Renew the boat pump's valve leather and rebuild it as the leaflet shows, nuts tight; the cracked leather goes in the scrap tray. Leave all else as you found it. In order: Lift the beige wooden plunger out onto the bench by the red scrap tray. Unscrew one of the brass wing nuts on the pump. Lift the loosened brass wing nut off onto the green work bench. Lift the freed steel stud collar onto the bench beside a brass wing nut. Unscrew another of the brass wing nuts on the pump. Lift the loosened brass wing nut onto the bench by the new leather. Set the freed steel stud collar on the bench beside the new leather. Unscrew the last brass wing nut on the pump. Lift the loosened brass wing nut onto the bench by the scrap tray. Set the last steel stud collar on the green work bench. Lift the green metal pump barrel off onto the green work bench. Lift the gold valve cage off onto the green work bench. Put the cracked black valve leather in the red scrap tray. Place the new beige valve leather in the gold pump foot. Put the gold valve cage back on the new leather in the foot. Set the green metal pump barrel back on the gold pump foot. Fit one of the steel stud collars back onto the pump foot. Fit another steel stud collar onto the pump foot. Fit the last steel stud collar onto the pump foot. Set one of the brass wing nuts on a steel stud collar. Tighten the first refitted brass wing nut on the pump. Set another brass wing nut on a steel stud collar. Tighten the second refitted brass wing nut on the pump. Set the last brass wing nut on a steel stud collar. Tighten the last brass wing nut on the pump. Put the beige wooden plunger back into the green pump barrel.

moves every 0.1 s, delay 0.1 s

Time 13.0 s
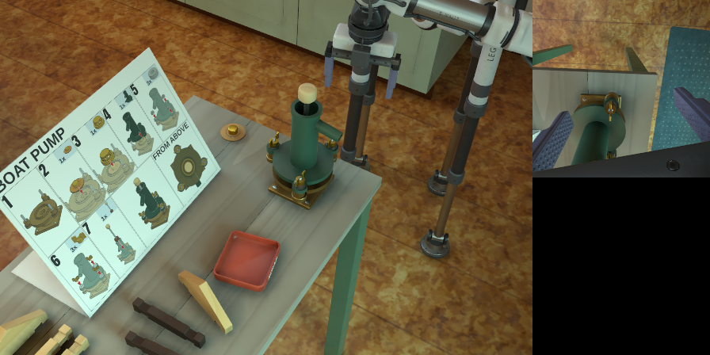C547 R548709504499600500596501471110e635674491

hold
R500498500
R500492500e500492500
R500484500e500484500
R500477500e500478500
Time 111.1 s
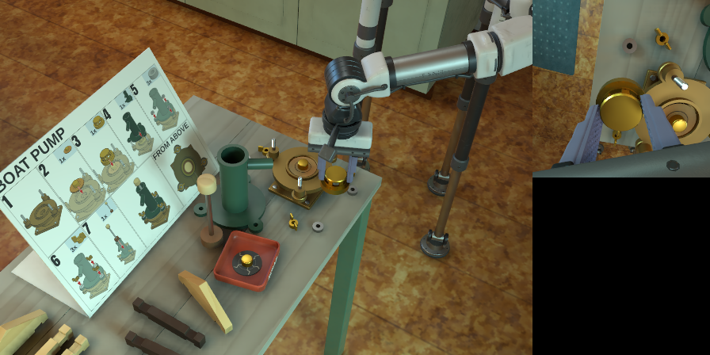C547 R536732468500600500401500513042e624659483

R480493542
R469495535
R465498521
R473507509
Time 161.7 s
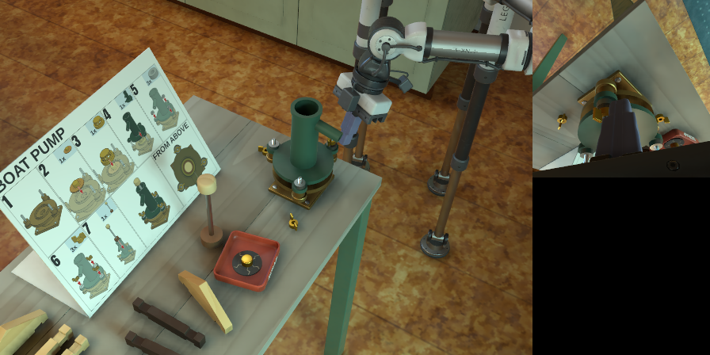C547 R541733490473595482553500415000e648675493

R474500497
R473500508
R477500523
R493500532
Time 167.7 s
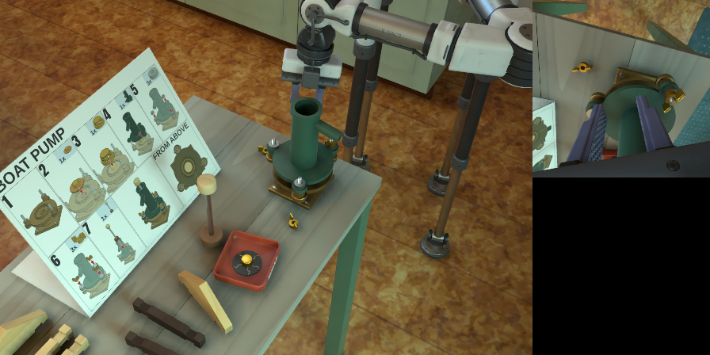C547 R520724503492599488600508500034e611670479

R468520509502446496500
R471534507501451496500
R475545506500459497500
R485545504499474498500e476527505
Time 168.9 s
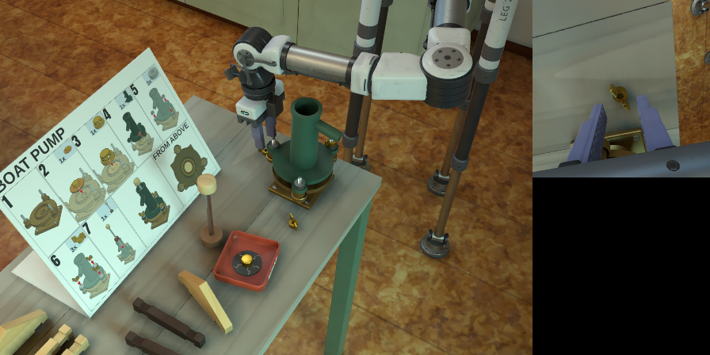C547 R503749508510599494554500584034e582683480

R500515500
R500509500
hold
R500500500
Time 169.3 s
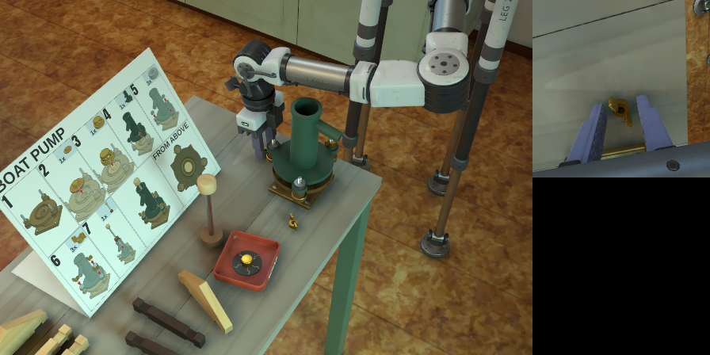C547 R503756508510599494554500584034e582686480

R500499500499500500466
hold
R500500500500500500500
hold
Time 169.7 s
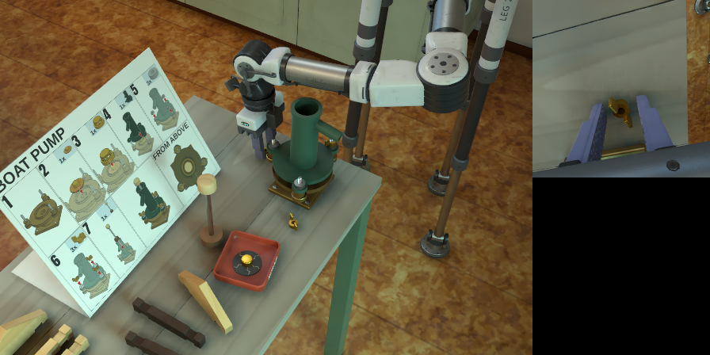C547 R503756508510599493554500584034e582685480

hold
hold
hold
hold
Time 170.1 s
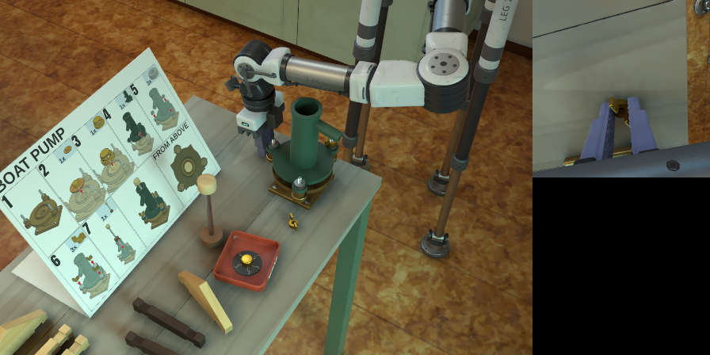C547 R503756508510599493554500584016e582686480

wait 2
R500485500
R500468499
R501448495500499500500
R503438489500498500500e508470496
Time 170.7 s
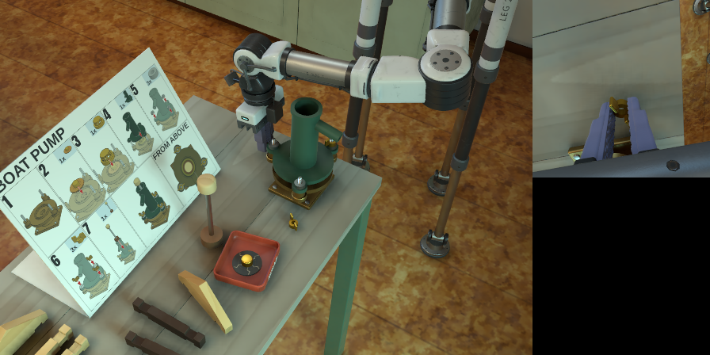C547 R503750507510599493554500584016e582682480

R506442477500497500500
R509458469500496499500
R509484471500496499500
R506506481
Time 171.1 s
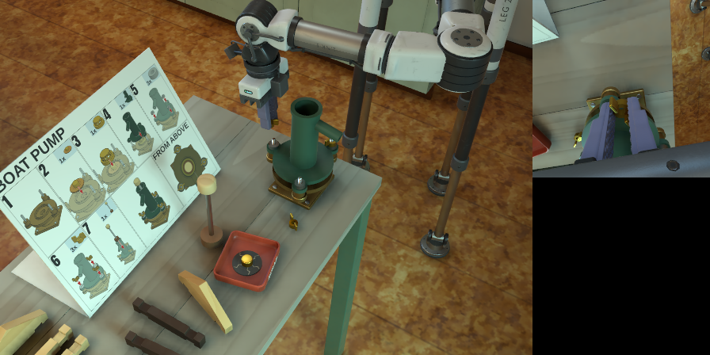C547 R505728499510599494551500586016e587671478

R503512490500499500500
hold
hold
hold
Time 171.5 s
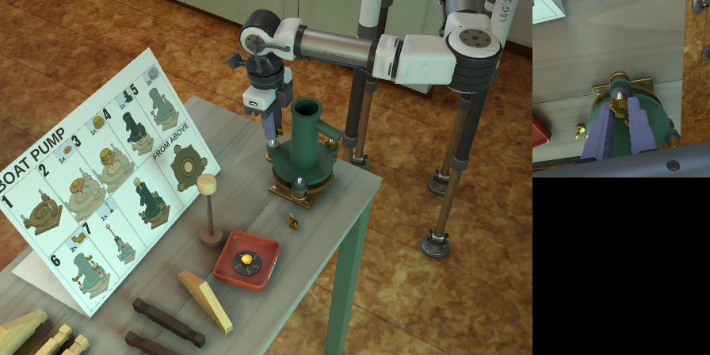C547 R507730494510599494549500587016e590672478

R499501500
R499502500
R500503500
R500504500
R500506500
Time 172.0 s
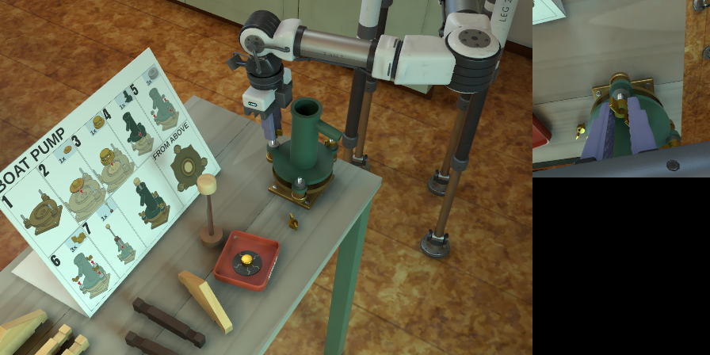C547 R506730494510599494549500587016e590672478

R500506500
R500506500
R500506500
R500506500
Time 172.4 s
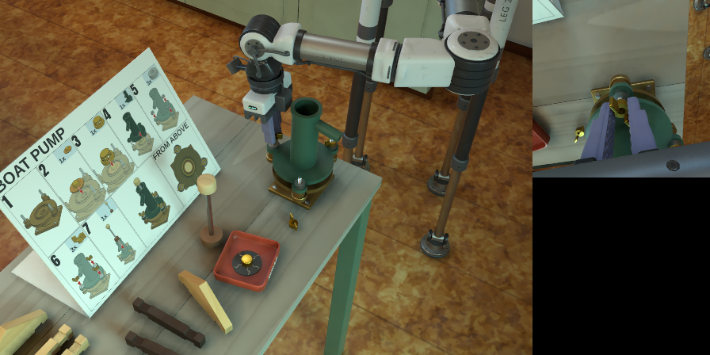C547 R506733494510599494549500587016e590673478

R500505500
hold
hold
R500501501
R500500501500500500512
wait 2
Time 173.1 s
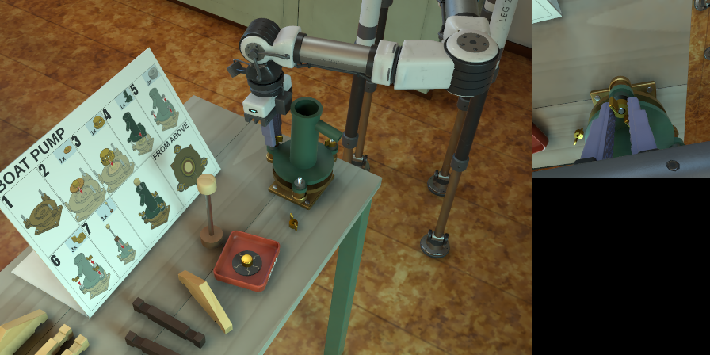C547 R507734494511599494549500587016e590674478

hold
hold
hold
R500499500
R500491500
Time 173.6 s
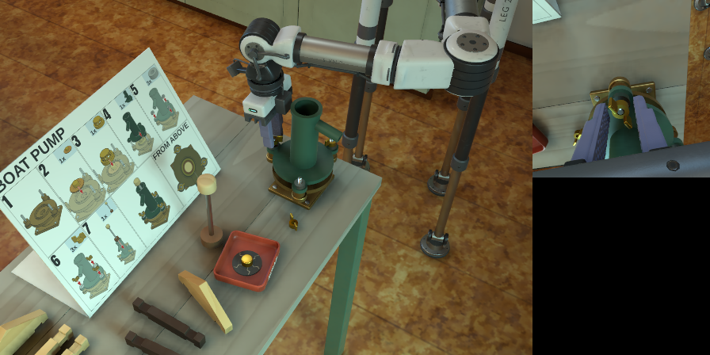C547 R507734494511599494549500587028e590674478

R500484500
R500484504498501496500
R501490509495503492500e480481503
R501496514493504488500e469471506
